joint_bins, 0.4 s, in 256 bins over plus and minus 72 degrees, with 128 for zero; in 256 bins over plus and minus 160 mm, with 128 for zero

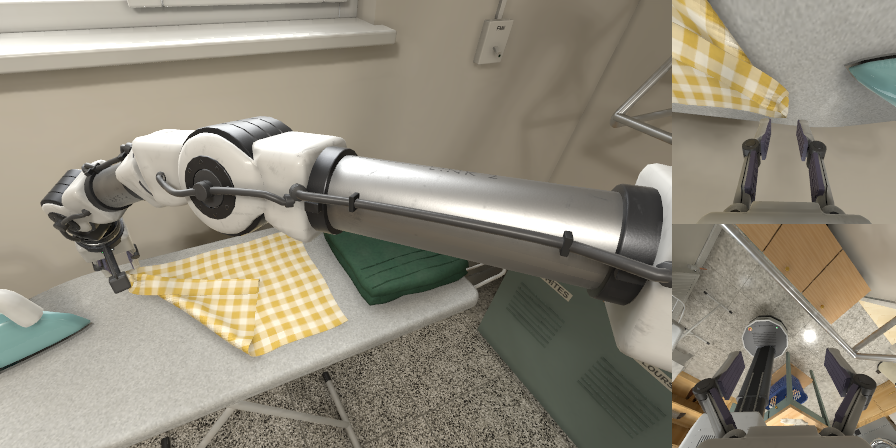R joints 154 0 88 0 -66 0, 563 -248 1330, 0 0 -100, 0 -100 0, 96. L joints 77 82 28 33 -44 -47, 175 977 950, 22 31 -93, -80 60 1, 33. Torso joints 810. Camera -125 451 1461, 72 24 -64, 35 -94 4

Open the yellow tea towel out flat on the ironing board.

128 128 128 128 128 128 255 187 136 132 42 111 165 88 129
